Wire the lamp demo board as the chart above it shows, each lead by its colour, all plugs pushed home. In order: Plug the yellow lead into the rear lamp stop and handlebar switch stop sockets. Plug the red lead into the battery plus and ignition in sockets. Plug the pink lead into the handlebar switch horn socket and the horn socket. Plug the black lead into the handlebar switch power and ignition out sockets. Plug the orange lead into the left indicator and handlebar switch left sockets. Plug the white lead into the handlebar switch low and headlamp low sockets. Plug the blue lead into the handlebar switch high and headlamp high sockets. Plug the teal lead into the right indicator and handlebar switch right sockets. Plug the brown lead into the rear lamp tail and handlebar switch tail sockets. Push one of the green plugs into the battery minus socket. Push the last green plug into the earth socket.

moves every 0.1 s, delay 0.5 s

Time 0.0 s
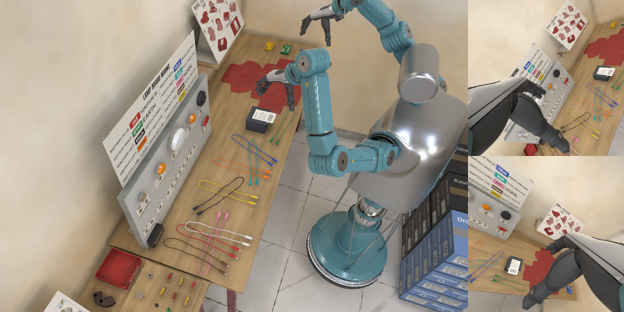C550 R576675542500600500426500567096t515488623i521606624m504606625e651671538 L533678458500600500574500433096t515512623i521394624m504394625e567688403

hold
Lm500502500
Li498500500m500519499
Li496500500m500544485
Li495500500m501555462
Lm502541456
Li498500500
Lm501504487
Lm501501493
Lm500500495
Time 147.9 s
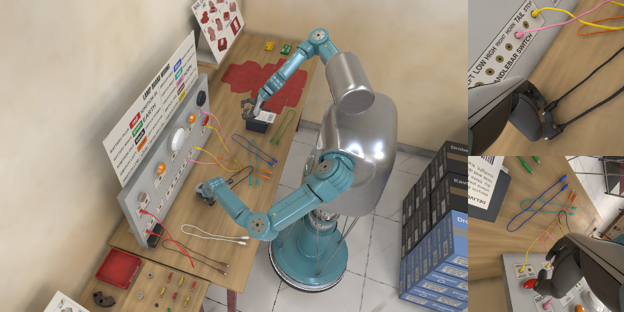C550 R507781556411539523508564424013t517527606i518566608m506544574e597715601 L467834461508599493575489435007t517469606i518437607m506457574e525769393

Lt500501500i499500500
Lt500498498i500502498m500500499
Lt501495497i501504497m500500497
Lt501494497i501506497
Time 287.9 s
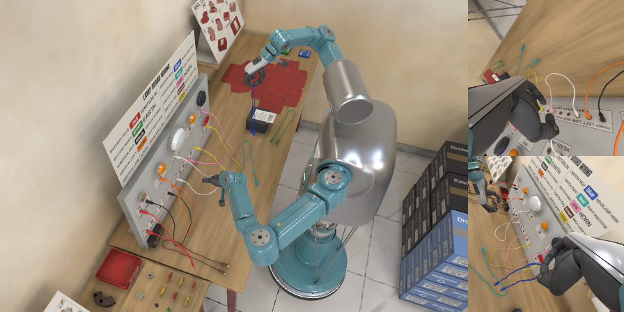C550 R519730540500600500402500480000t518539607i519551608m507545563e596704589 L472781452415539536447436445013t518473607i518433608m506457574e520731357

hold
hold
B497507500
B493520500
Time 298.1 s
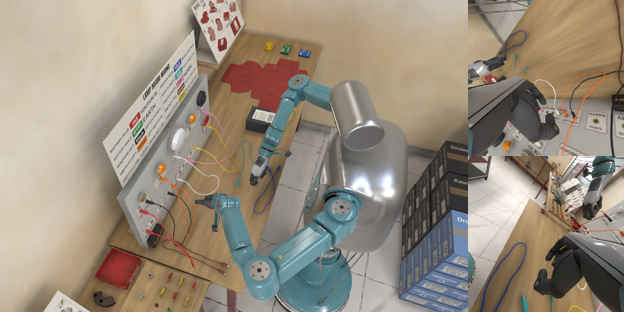C550 R527808473501600500425501434012t517528606i518566608m507544574e576744553 L467781428415538537447436444013t518473607i518433608m506457574e518731333

R501506519501538500500e495516489
R501507516501533500500e494514490
R501507513501525500500e495511491
R501506511501516500500
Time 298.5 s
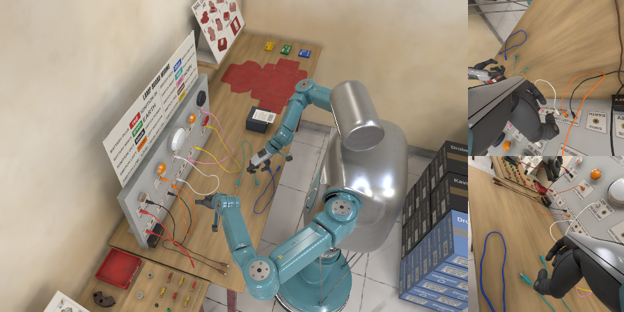C550 R527808485501600500401501489012t517528606i518566608m507544574e583752554 L467781428415538537447436444013t518473607i518433608m506457574e518731333

R500504508501508500500
hold
hold
hold
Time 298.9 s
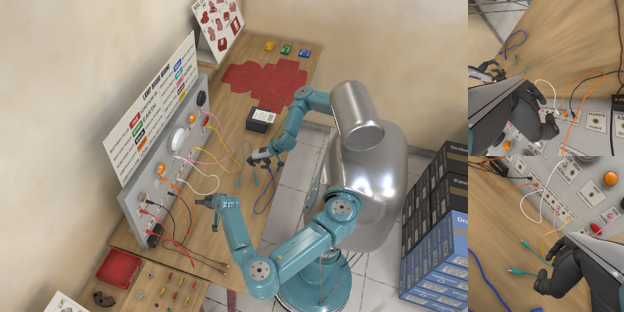C550 R528811493500600500407501537012t517528606i518566608m507544574e582758550 L467781428415538537447436444013t518473607i518433608m506457574e518731334

B499499500
B494493500
R501500501 B485483500
B475472500
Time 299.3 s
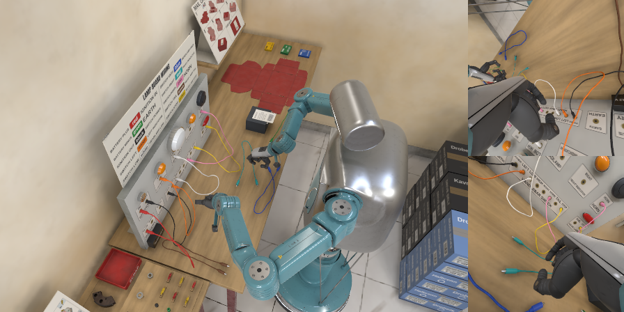C550 R528812495500600500410500543012t517528606i518566608m507544574e582759550 L467781428415538537447436444013t518473607i518433608m506457574e518731334

B468464500
B466461500
B468463500
B474470500
B483480500
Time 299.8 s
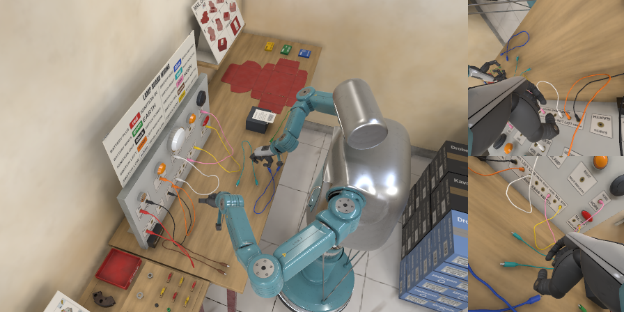C550 R536812499501600501410500543012t517528606i518566608m507544574e591759555 L474782432415538537447436444013t518473607i518433608m506457574e526731338

B493492500
hold
hold
hold
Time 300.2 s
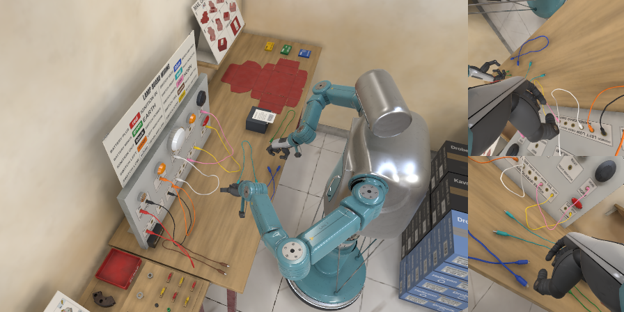C550 R555812511500600500410500543012t517528606i518566608m507544574e609759566 L494781444415538537447436444013t518473607i518433608m506457574e545731349

hold
R500500500
hold
hold
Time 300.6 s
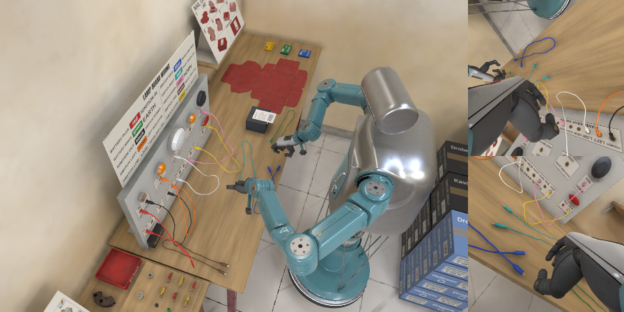C550 R557812511501600501410500543012t517528606i518566608m507544574e612759567 L495782444415538537447436444013t518473607i518433608m506457574e547731350

hold
R500511498500501500500
R498523496
R497531495500502500500
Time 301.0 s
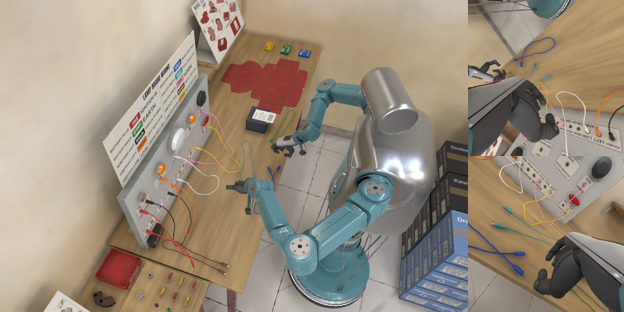C550 R557812512500600501410500543012t517528606i518566608m507544574e611759567 L496781445415538537447436444013t518473607i518433608m506457574e547731350

R498534494499503501500
R499533495e500514490
R499528497500502501500e500510492
R499522499
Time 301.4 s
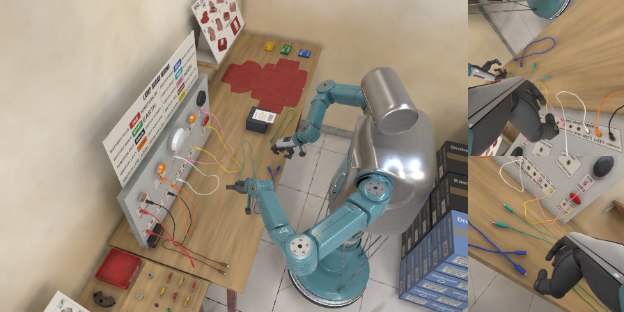C550 R556817511501600501410500544012t517528606i518566608m507544574e611762565 L496781445415538537447436444013t518473607i518433608m506457574e547731350

R500516499
hold
R501503500
hold
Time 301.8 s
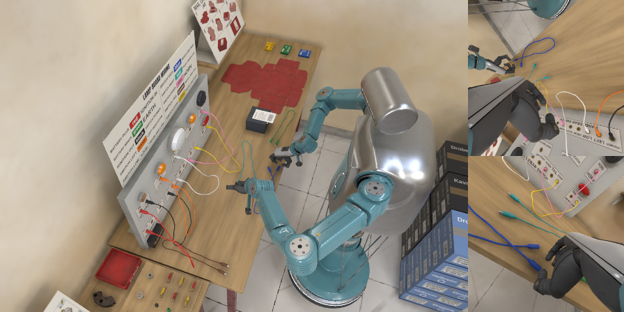C550 R556831509500600500412500547012t517528606i518566608m507544574e612768561 L496781445415538537447436444013t518473607i518433608m506457574e547731350

hold
Rt500505501i500496501
hold
R501503500500500499500
Rt501502500i501495500
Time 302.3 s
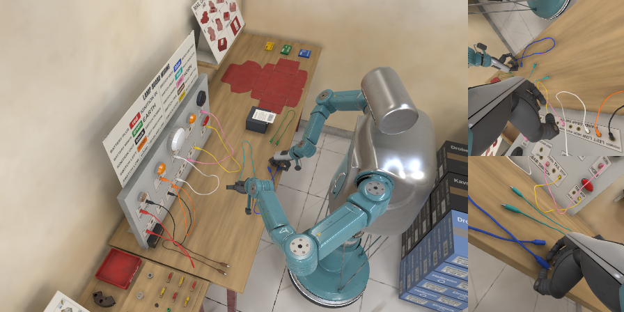C550 R555834509499600500412499547012t517528606i518566607m507544574e612770560 L496781445415538537447436444013t518473607i518433608m506457574e547731350

hold
Rt501502500i501496501
Rt500502500i500496501
Rt500503500i500496501
Rt500501499i500498499
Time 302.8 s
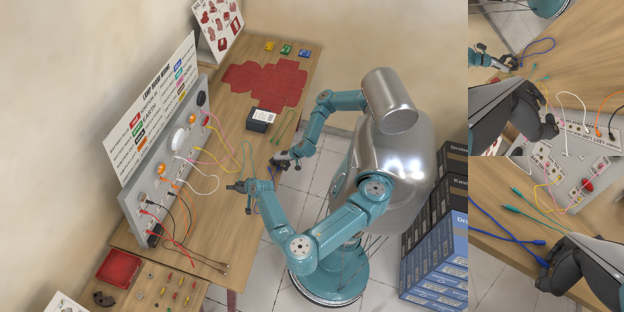C550 R555834509499600500412499548005t517533606i518562607m507544574e612770560 L496781445415538537447436444013t518473607i518433608m506457574e547731350

Rt501507496i501493496m500500498
Rt502512493i503489493m500500497
Rt502513493i503488493m500500497
R501498500t502514493i501487494m500500497
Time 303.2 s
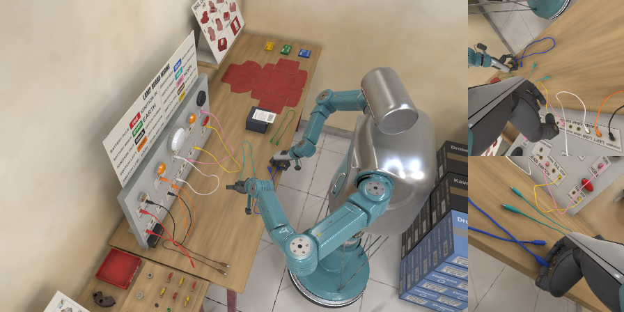C550 R555834509499600500412499548002t517534607i519558608m507544574e612769560 L496781445415538537447436444013t518473607i518433608m506457574e547731350

R500490501m500500497
R499479501500498500500i503487493m500500497
R498469499500496500500m500500497
R492461496500488500500e492478511 L506499506
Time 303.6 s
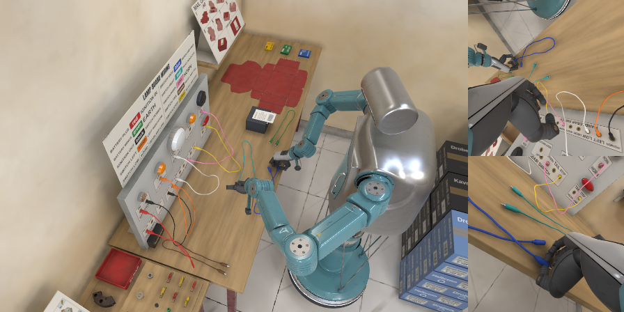C550 R555835509499600500412500547000t517536605i522556606m507544571e612770560 L496781445415538537447436444013t518473607i518433608m506457574e547731350

R484456493500477500500m500500497e489468515 L516498516
R475455489500469499500 L527497528501502502500
R467457484500466499500m500500497 L536496538503507505500
R461460482499464499500 L542495543506511509500
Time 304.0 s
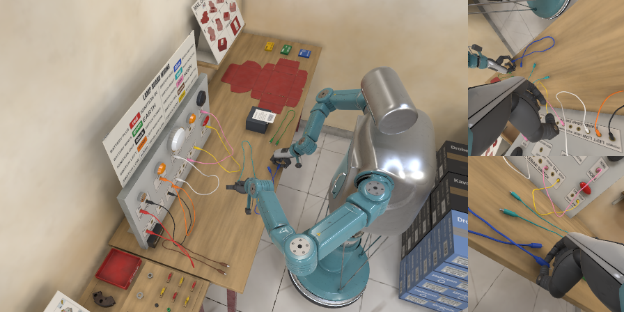C550 R555826509500600500411500545000t517536605i519556607m507544568e612767562 L496781445415538537447436444013t518473607i518433608m506457574e547731350

R460462481499464499500 L545495545508515512500
R463465482499464500500m500501499 L544495544509518514500
R468469484499464500500 L541496541509519514500
R474475488499469501500e482477490 L535497535508517512500
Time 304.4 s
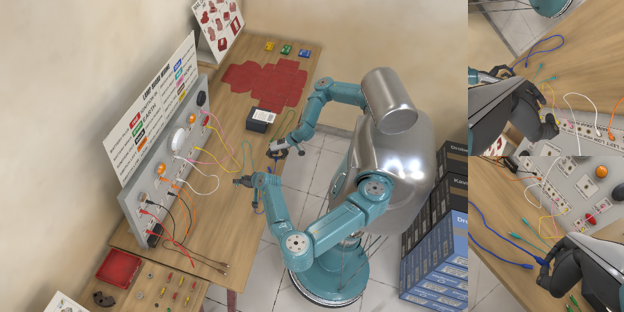C550 R545808504500600501400500505000t518536605i519556607m507544564e606753567 L506780456416535541447435446013t518473607i518433608m506457574e544734356

R480481491499477501500 L527497526507514510500
R488488494499486500500 L517498516505510507500
R495495497499494500500 L507500506
hold
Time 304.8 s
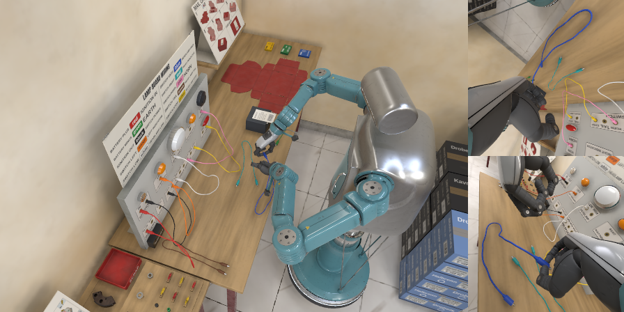C550 R530793496502600501412502453000t518536605i519556607m507545563e596740564 L525777476424513564447431450013t518473607i518433608m506457574e541744365

L500500500
hold
hold
hold
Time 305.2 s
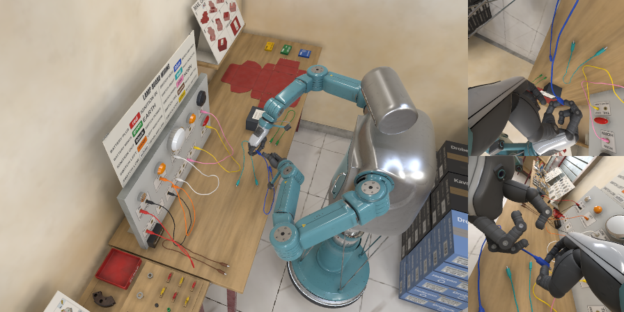C550 R524787493501600500425500434000t518536605i519556607m507545563e592736561 L534775484434500575447429453013t518473607i518433608m506457574e541748369

hold
L495509506501499501500
L490517513502498502500
R500500500 L487520516502497502500
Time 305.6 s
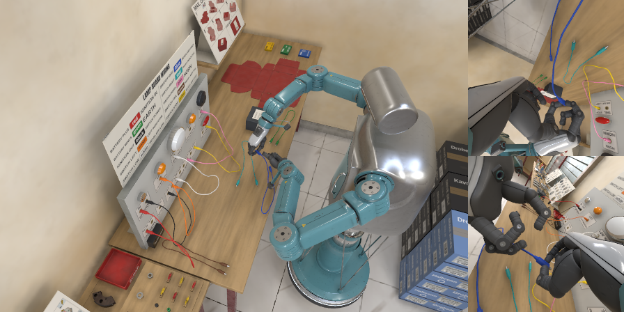C550 R524787493501600499425500434000t518536605i519556607m507545563e592736561 L534775484434500575447429453013t518473607i518433608m506457574e541748369

L487517516
L488511514501498501500
L490505511
L495502506
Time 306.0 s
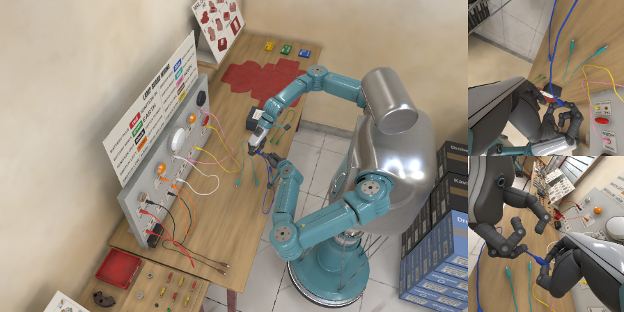C550 R524787493501600499425500434000t518536605i519556607m507545563e592736561 L531779487433498574449429451013t518473607i518433608m506457574e541752371

hold
hold
hold
Lt500498500i500502500
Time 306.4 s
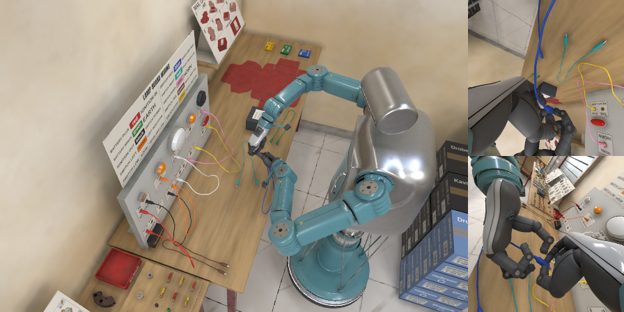C550 R524787493501600499425500434000t518536605i519556607m507545563e592736561 L526784493430496572451429449013t518473607i518433608m506457574e542757377

L499500500t500494500i501505500
hold
Li501505500
Li500505500
Li500505500
Lt500498500i500505500
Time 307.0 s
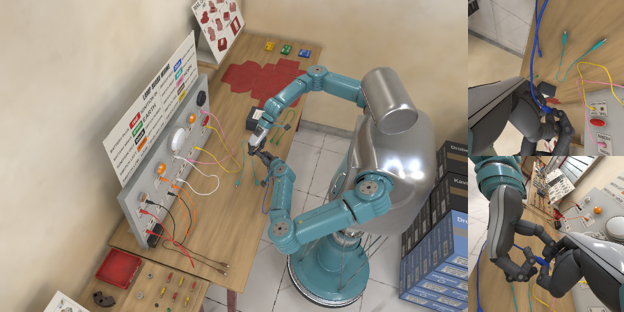C550 R524787493501600499425500434000t518536605i519556607m507545563e592736561 L526784493430496572451429449010t518471607i518435608m506457574e541756378

Lt500497499
Lt500499499i500502499
L500500500t501492495i502509494m500500498
Lt502485491i504515489m500500497
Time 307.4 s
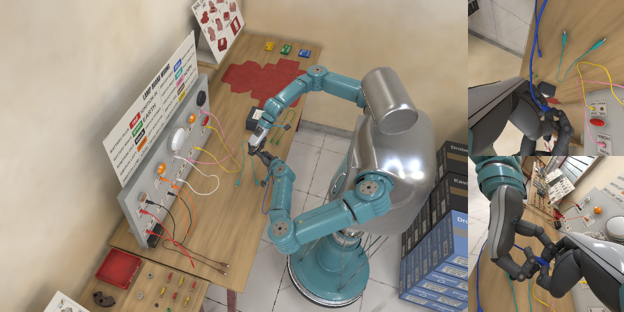C550 R524787493501600499425500434000t518536605i519556607m507545563e592736561 L526784493430496572451429449003t518467607i518441608m506457574e541756378

Lt502482489i504518488m500500497
Lm500500497
Lm500500497
Lt501486493i503515491m500500497
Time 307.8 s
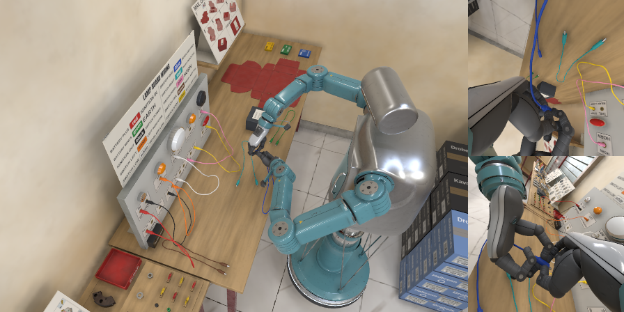C550 R524787493501600499425500434000t518536605i519556607m507545563e592736561 L526784493430496572451429449001t518466606i518443608m506457574e541756378

Lt501491495i502511493m500500497
Lt501492496i502510494m500500497
Rt502511495i503489493 Lm500500497
R500500500t501505498i501495497 Lm500500497
Rt500499500i500500501
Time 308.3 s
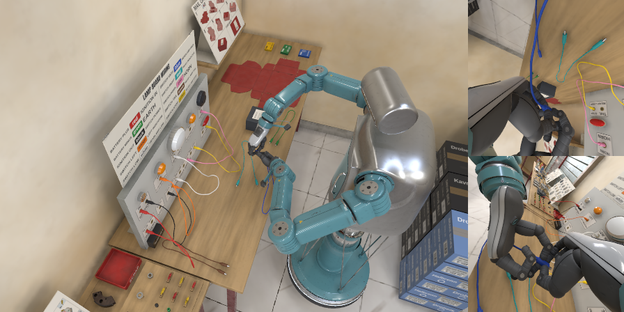C550 R524787493501600499425500434000t518536605i519556607m507545563e592736561 L526784493430496572451429449000t518465606i518444608m506456569e541756378

Ri500501500
Rt500498500i500501500 Lm500499499
Rt500497501i500502499
Rt500496500i499505499m500500501
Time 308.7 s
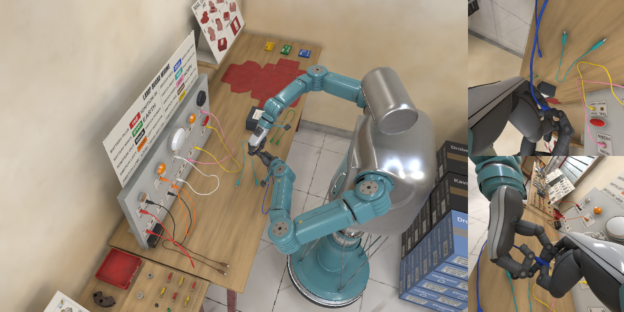C550 R524787493501600499425500434000t518536606i519556607m507545563e592736561 L526784493430496572451429449000t518465606i519444608m506456565e541756378

Rt500493501i499509500m500499505
Rt500495500i499507500m500498507
Rt500498500m500498507
Rm499500506
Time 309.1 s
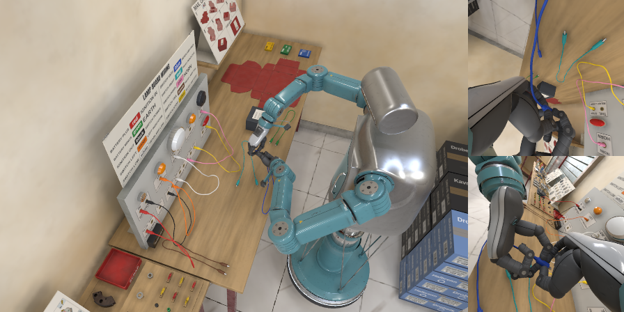C550 R524787493501600499425500434003t517533606i518558608m507545563e592736561 L526784493430496572451429449001t518465606i519444608m506456563e541756378

R500499500i500500501m499501504
R500498500m500501503
R499489501
R499479504i500499500
